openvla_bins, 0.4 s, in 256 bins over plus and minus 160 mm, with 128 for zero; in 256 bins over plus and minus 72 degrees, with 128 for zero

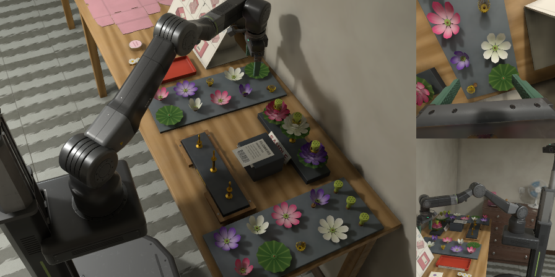R 165 -283 1754, -1 66 75, -16 -74 65, 110. Base. Camera 2060, 0 -65 -76

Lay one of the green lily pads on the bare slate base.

139 117 156 128 129 129 255 128 128 128
